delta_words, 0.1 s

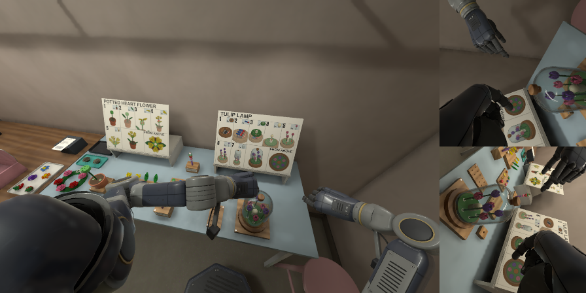R 349 514 231, 22 80 56, -93 0 37, 39, tips 15 10 124, 15 84 125, 7 43 74, -10 40 66, -21 39 59. L 80 472 271, 5 78 63, -100 1 6, 47, tips 15 -4 124, 15 -89 125, 6 -44 74, -10 -41 65, -22 -40 58. Base. Camera 1572, 0 71 71, 100 0 0

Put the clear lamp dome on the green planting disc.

R right 0 tipaway 0t500500500i500500500m500500500r500500500l499500500 L left 37 down 14 away 4 tipaway 0 open 1t500500500i500500500m500500500r500501500l500500500 B500500500
